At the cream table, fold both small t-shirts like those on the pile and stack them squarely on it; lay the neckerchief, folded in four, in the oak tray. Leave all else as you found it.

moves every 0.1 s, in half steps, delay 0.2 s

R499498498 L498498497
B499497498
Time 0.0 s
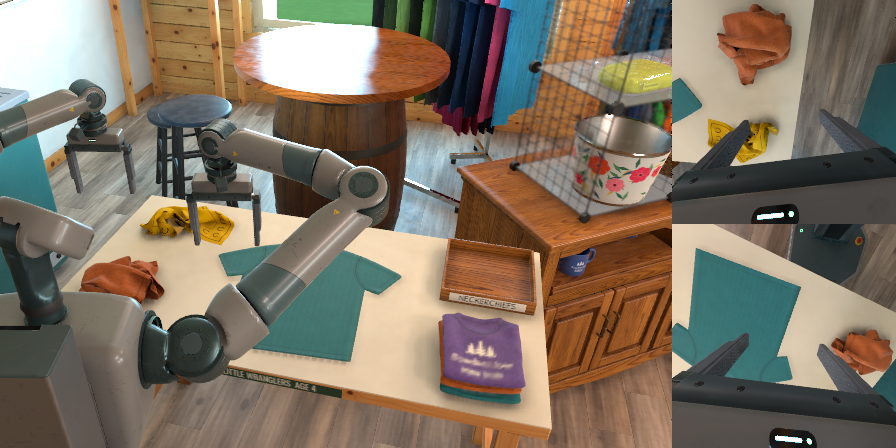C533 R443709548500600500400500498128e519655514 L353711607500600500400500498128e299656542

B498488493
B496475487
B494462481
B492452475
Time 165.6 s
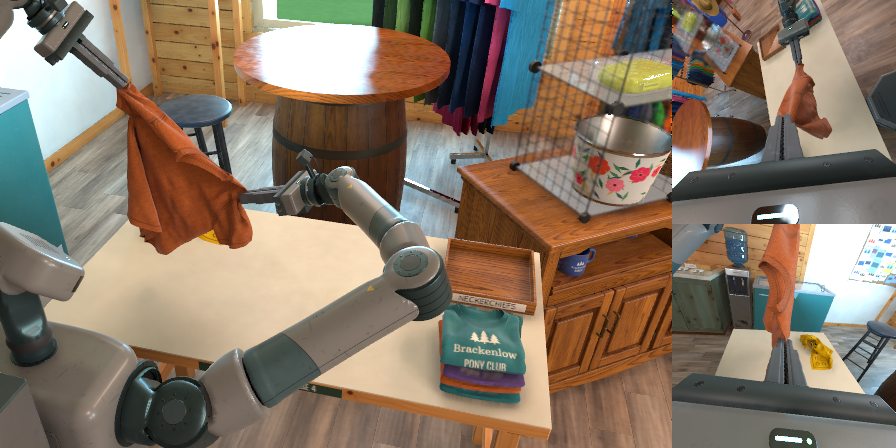C533 R453681556413535535537500593002e540659452 L389622571561577519473543414003e302629519

R528428474508492461500 L467536487
R524428476509494460500 L470538488499498498500
R523430477511496459500 L475538487498498497500
R517432479512498460500 L482540486
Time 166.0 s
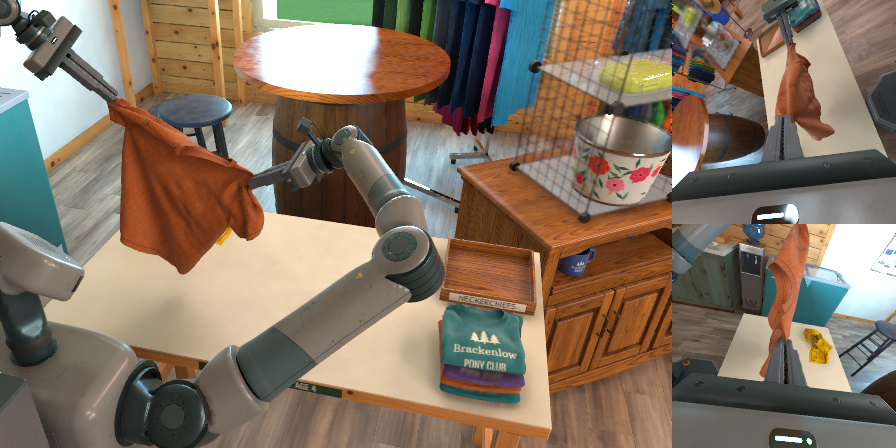C533 R459669552419552529528490596002e535649451 L383629569562576520475543413003e291635519

R512432480512500460500 L487538487499496498500
R508432481513504462500 L493536485
R507434479516508462500e462442477 L493536485500496497500
R505434481516510462500e469454476 L495536484
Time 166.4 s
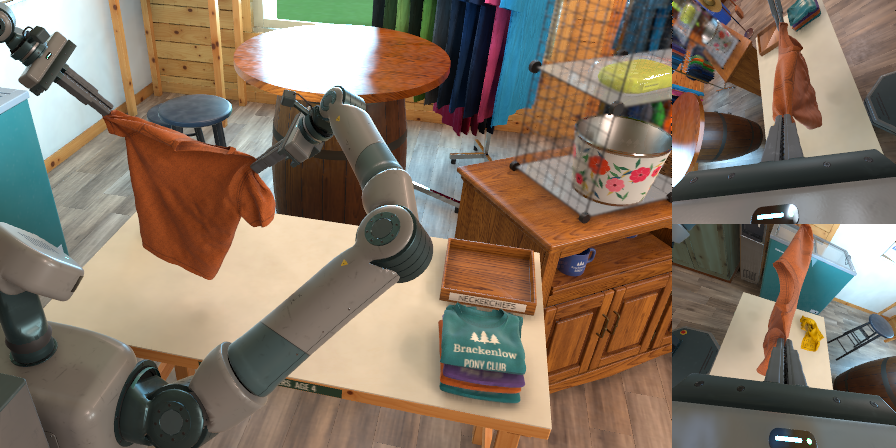C533 R462657548433567532523477595002e528637448 L380636567562575520477542412003e284640519

R504438482517512464500e472462484 L493534485
R501446489514510469500e475470491 L496528488499498498500
R501460492512508476500e479476496 L497522490
R501476494 L499512493
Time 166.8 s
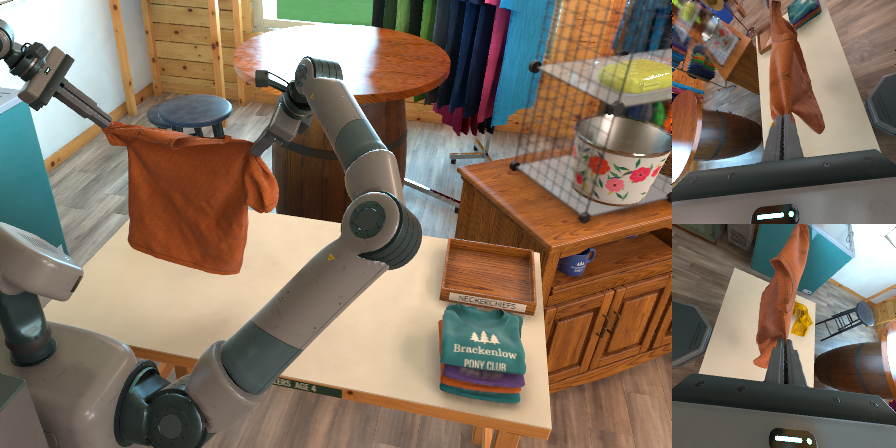C533 R463646545452577543521463590002e523628443 L379643565563575521479543412003e278644518

hold
hold
R500498497
hold
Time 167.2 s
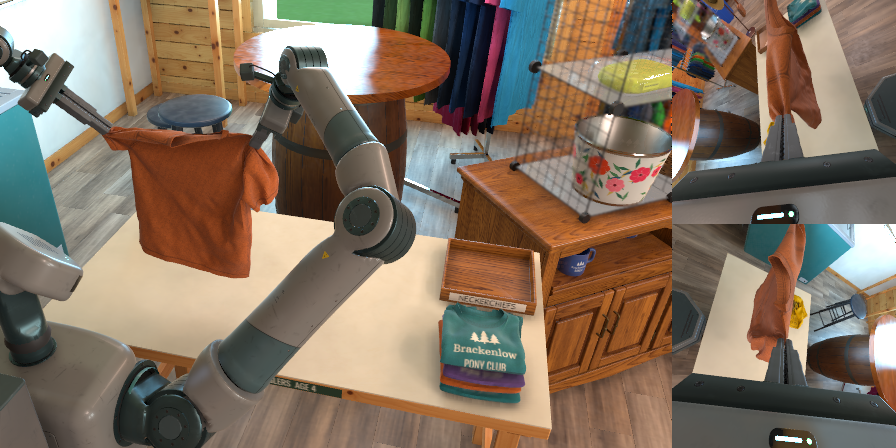C533 R463642545460579547521458588002e520625442 L379645564563574521480542412003e276646518

hold
hold
hold
R498498497
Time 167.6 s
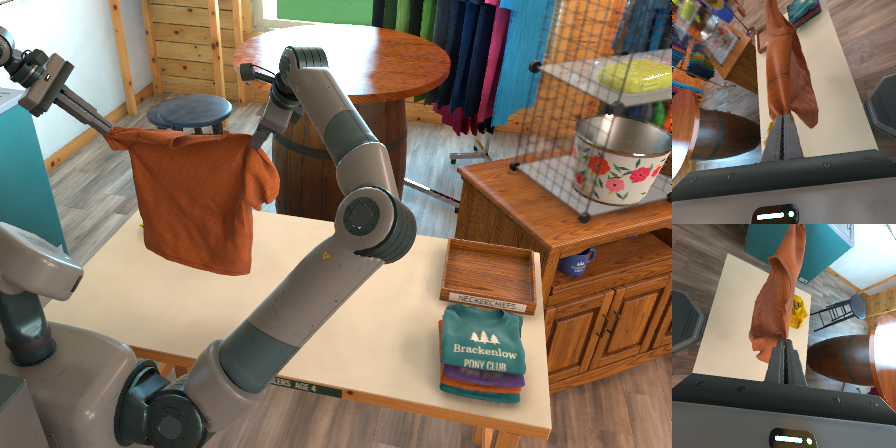C533 R463642545459578547521458588002e520625442 L379645564563574521480542412003e276646518

hold
hold
hold
hold
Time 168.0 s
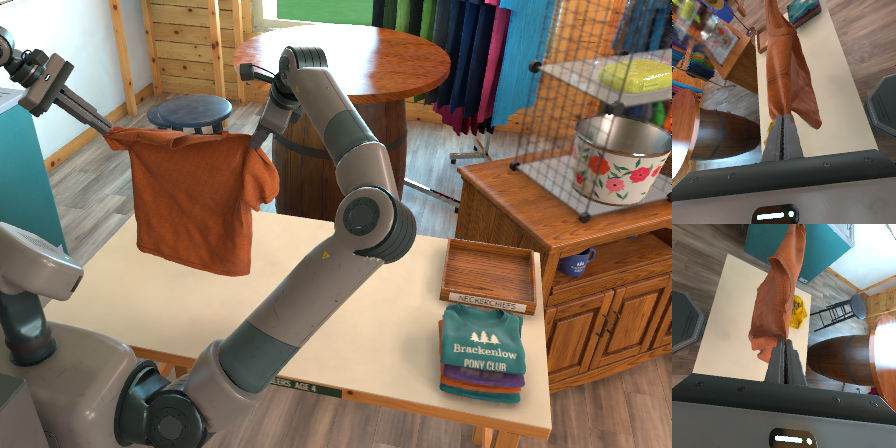C533 R462642545459578547521458588002e520625442 L379645564563574521480542412003e276646518

hold
hold
hold
hold
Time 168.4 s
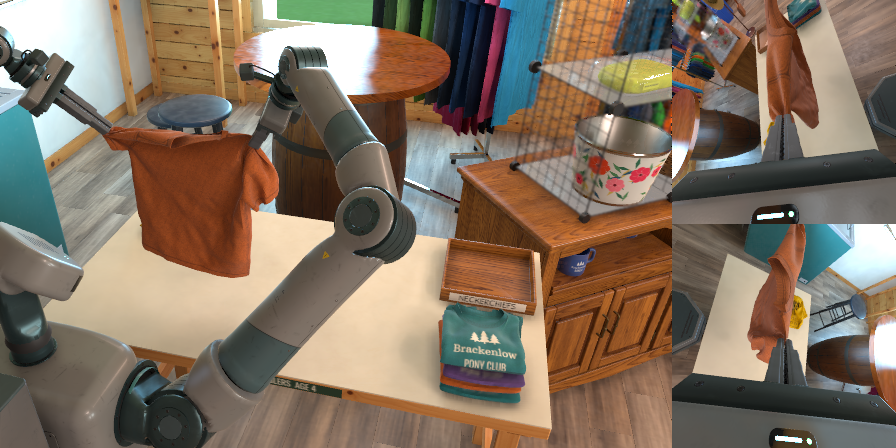C533 R462642545459578547521458588002e520625442 L379645564563574521480542412003e276646518

hold
hold
hold
hold
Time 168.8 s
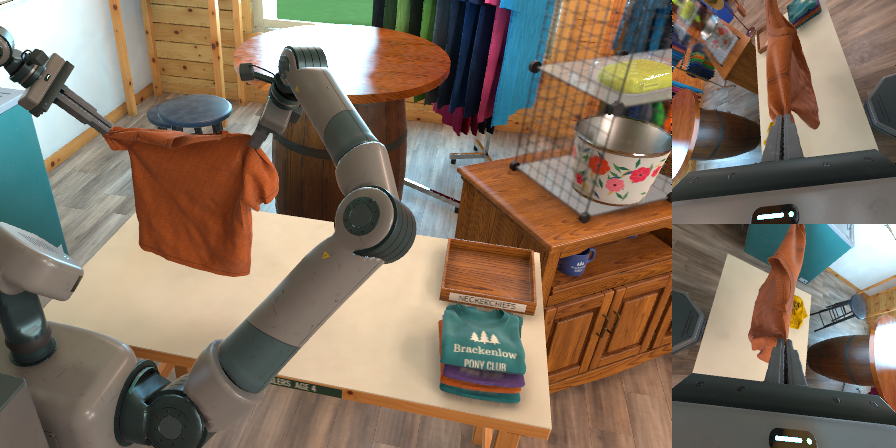C533 R462642545459578547521458588002e520625442 L379645564563574521480542412003e276646518

hold
hold
hold
hold
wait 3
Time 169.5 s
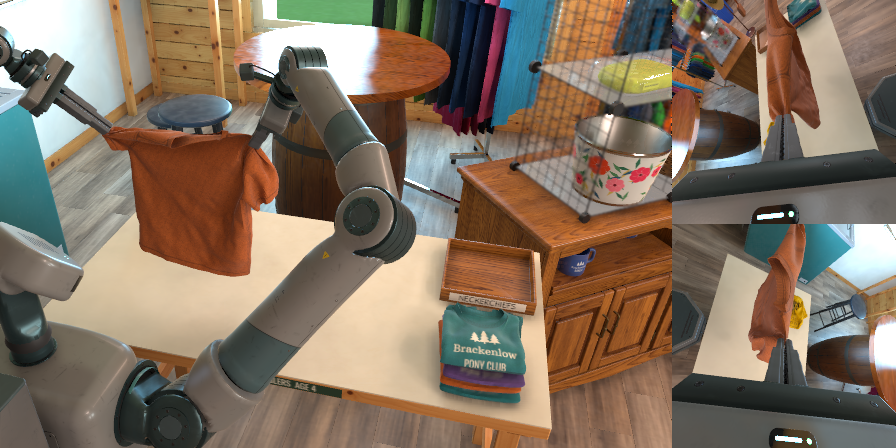C533 R462642545459578547521458588002e520625442 L379645564563574521480542412003e276646518

R500498497
hold
hold
R493500485499500498500 L492502483498500501500
R485500468497500500500 L483508468e482502486
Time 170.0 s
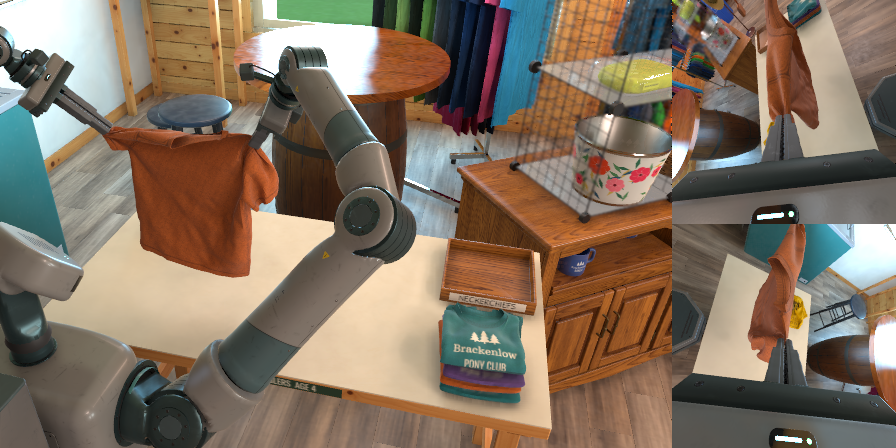C533 R462642545459578547521458588002e520625442 L379645564563574521480542412003e276646518

R474500447493500501500 L471514446494498502500e467506477
R467500432491500502500e511506484 L462518431492498503500e459510473
R461502424490500500500e512506486 L457520422491500505500e458514475
R461506424490500500500 L456522420489500506500e456516473
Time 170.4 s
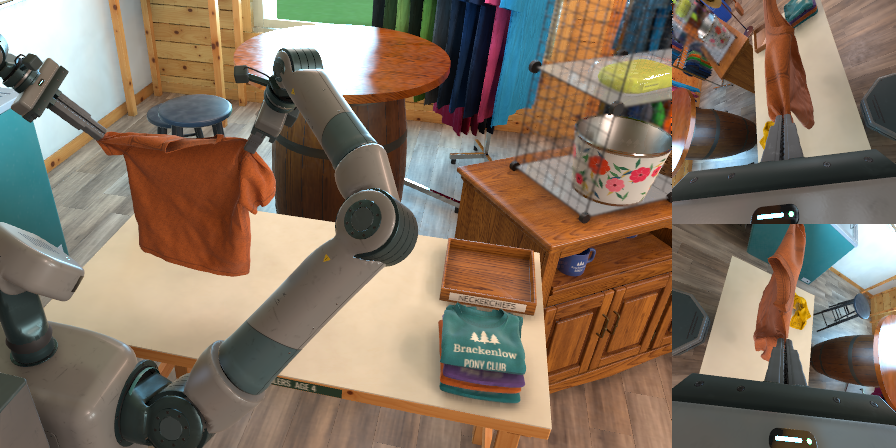C533 R460643539459580545521460589002e520624439 L376647558563575520480540411003e273646516

R461506424488500501500e510506487 L456524420489500506500e458516472
R462504421488500501500e511508491 L456524417488500504500e460516471
R462504421488500501500e514514502 L456524417489500506500
R462502421488500501500e512510499 L456524417489500506500
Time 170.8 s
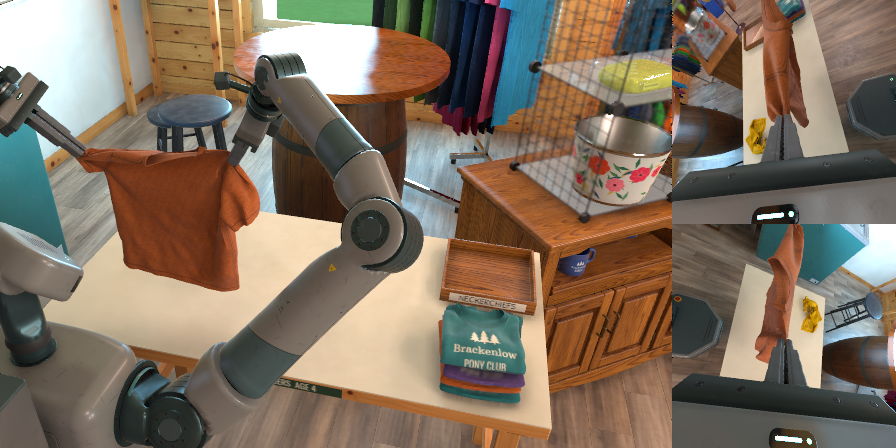C533 R454644528459582541521465591002e522625435 L369651546561578517480535409003e265649510

R462504421488500501500e509508498 L456524420489500506500
R462504421488500501500e507508499 L456522420489500506500
R462504421488500501500e504506499 L455522419489500506500
R462504425488498501500e504506502 L457522422489500506500
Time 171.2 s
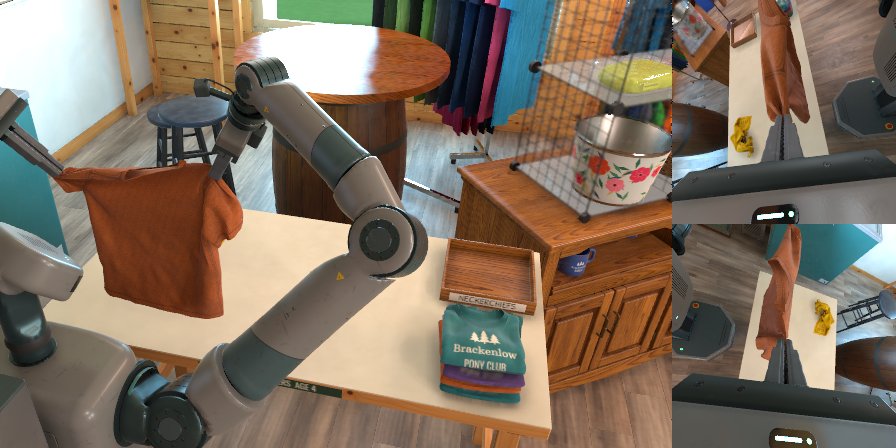C533 R446645513459584535522472593002e525627434 L361656531559580512479529407003e257652504

R468502436490498500500e503506508 L465518431491500505500
R475502448e502506509 L474514447492500503500
R487500470496500501500e502504506 L484508469
L493504485497500502500
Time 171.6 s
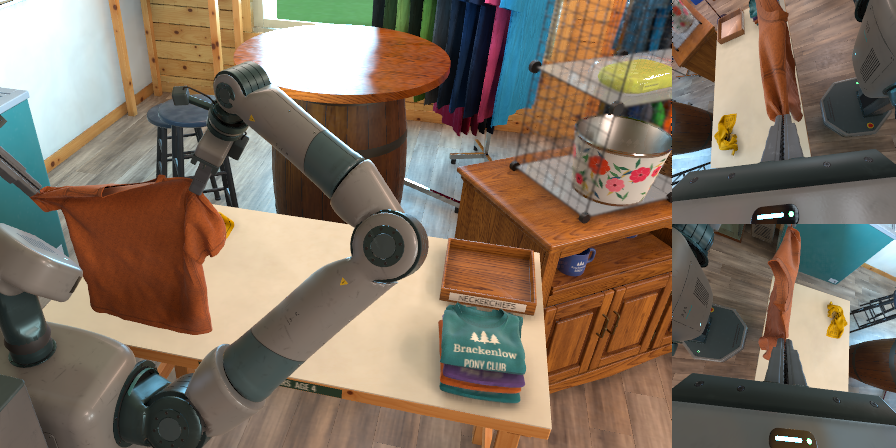C533 R439645501459586530522477595002e525628434 L354660518556582507479523405003e251655499

R501498494 L498500494
hold
hold
hold
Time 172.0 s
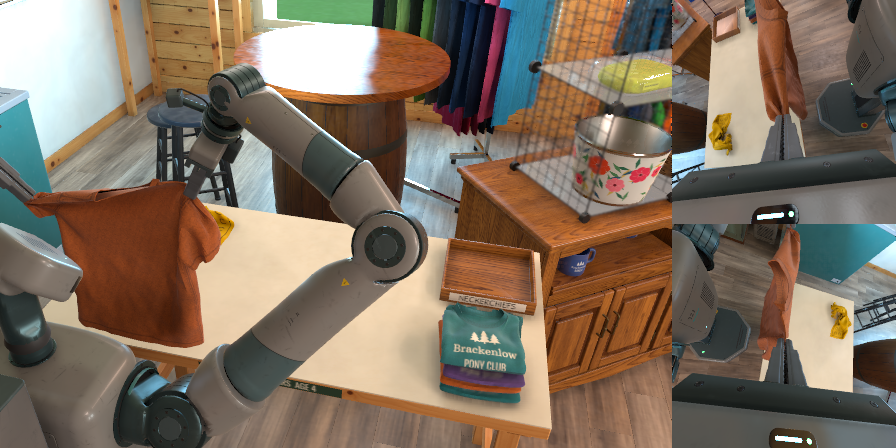C533 R438646498459586529522479595002e526628434 L352661515556583506478521405003e249657497

hold
B501496500
B504487500
B508474501
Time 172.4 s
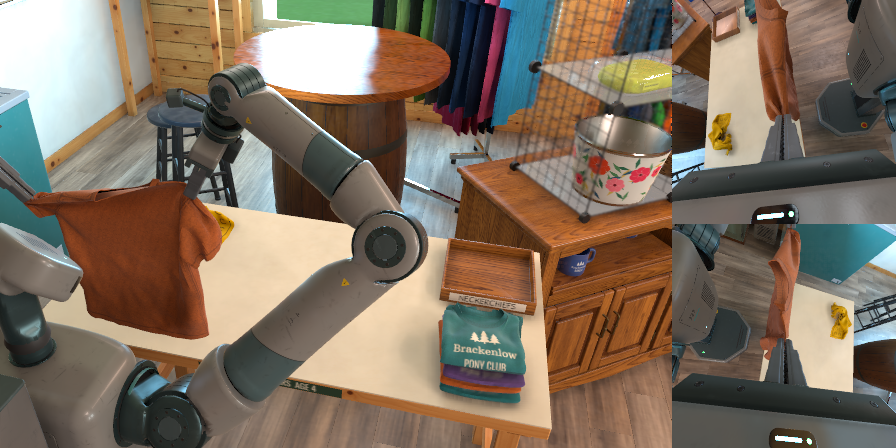C533 R438646498459586528522479595002e526628434 L352661515556583506478521405003e249656497

B511463502
B514453502
B517445502
B519439502
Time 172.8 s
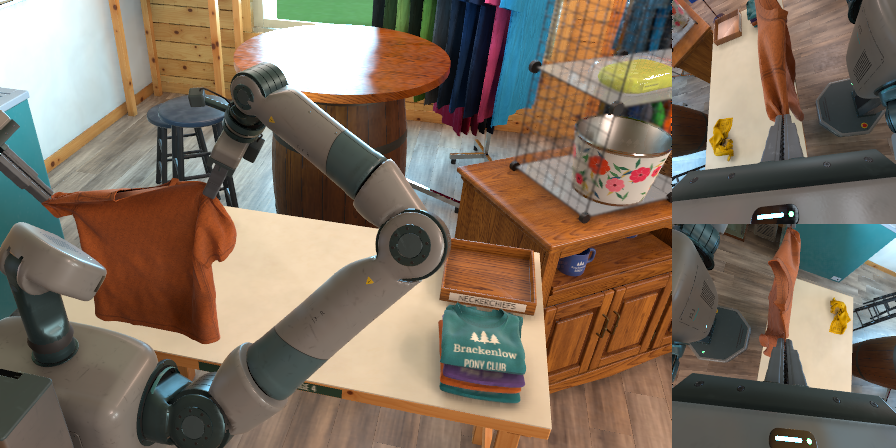C533 R450646499459587528521479595002e536628435 L364661516556583506479521405003e259656498

B519437502
B519437502
B519439503
B517444503
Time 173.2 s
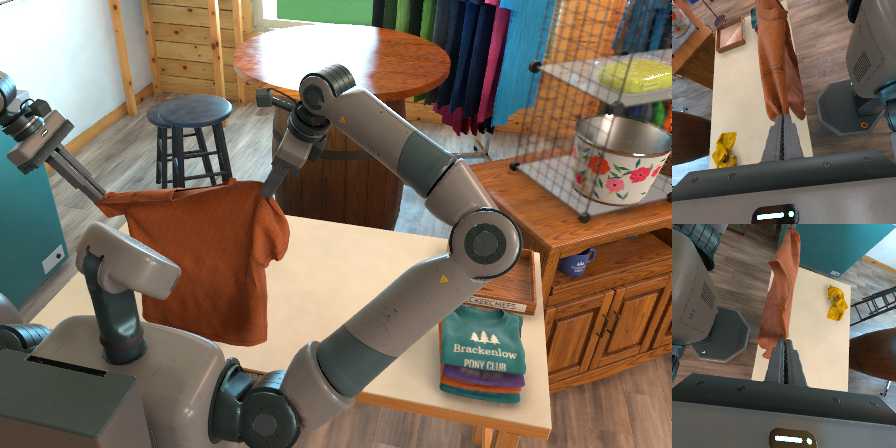C533 R476646501458586528521479596002e561628438 L390661517556583506479521404003e284656498

B514451502
B512461501
B509472501
B505484500
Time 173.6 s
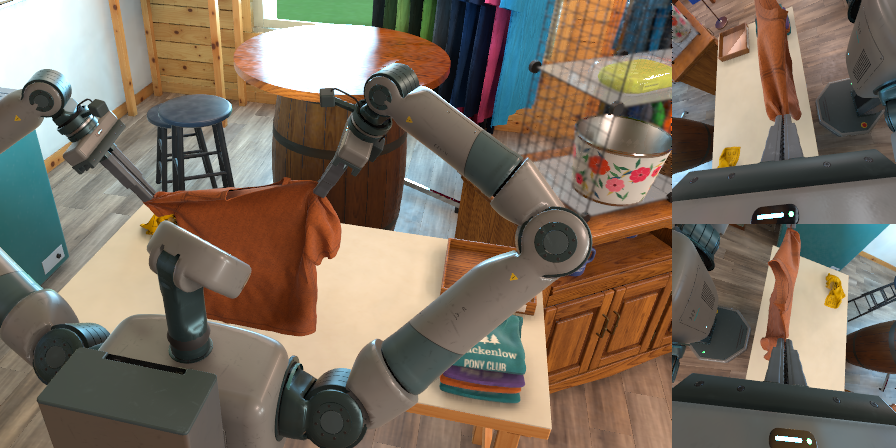C533 R500646503458586528520479596002e586628440 L414661519555583506480521404003e308656499

hold
hold
hold
hold
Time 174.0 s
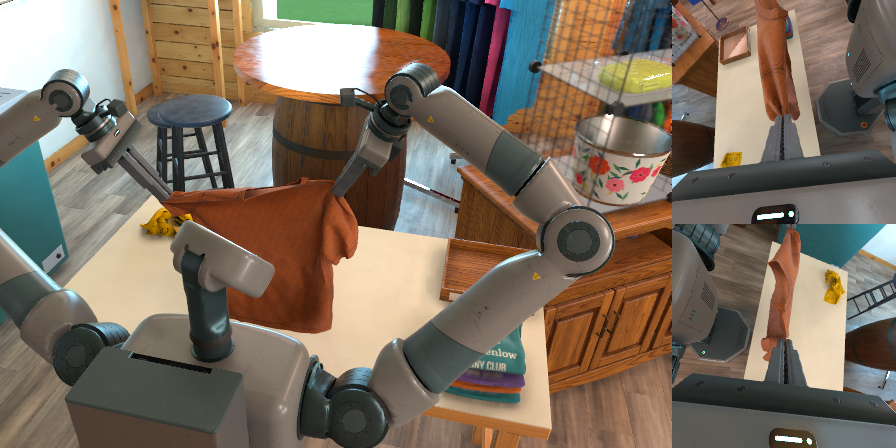C533 R506646503458586528520479596002e594628441 L420661519555583507480521404003e316657499

hold
hold
hold
hold
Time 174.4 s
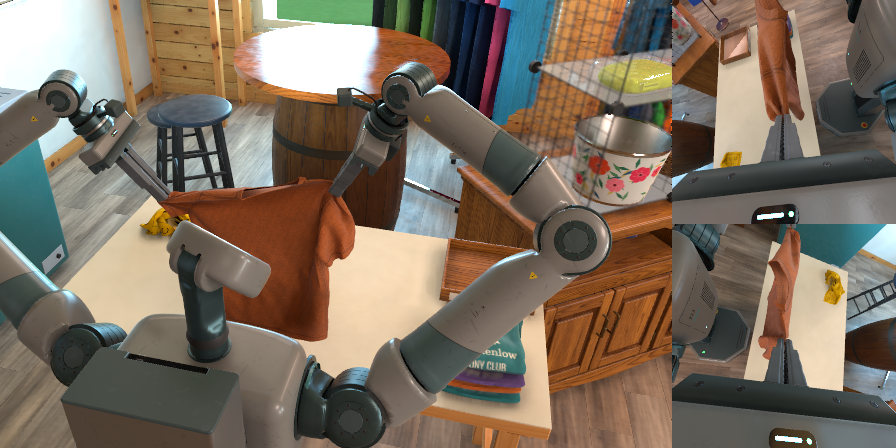C533 R505646503458586528520479596002e594628441 L419661519556583506480521404003e316656499

hold
hold
hold
hold
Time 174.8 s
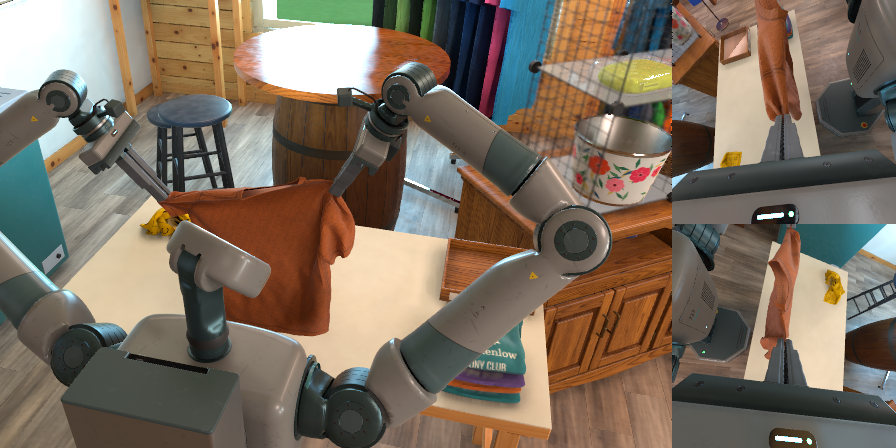C533 R505646503458586528520479596002e594628441 L419661519556583507480521404003e316656500

hold
L500498497
hold
hold
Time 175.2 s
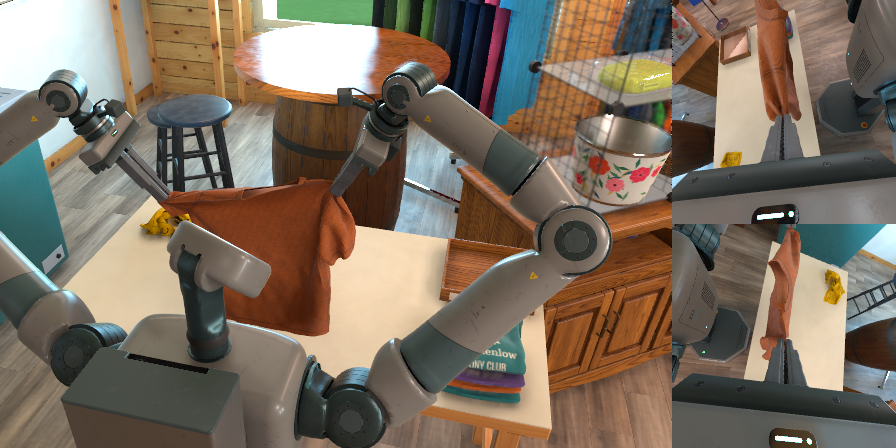C533 R505646503458586528520479596002e594628441 L419661519556583507480521404003e316656499

hold
hold
hold
hold
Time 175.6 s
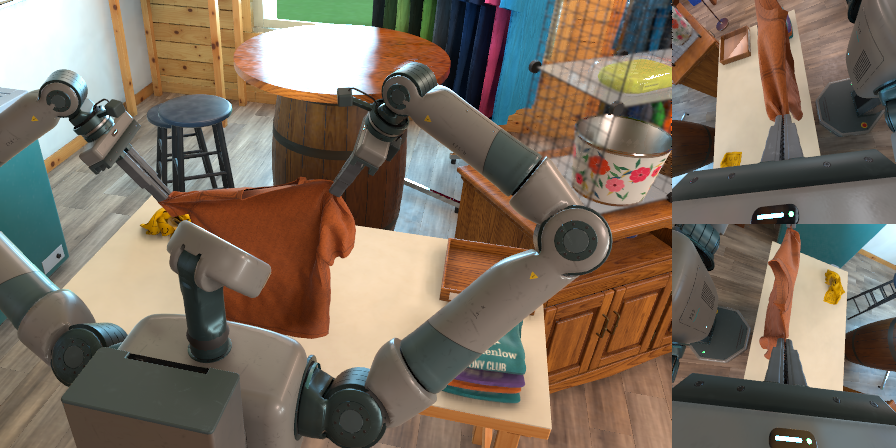C533 R505646503458586528520479596002e594628441 L419661519556583507480521404003e316656500

hold
hold
hold
hold
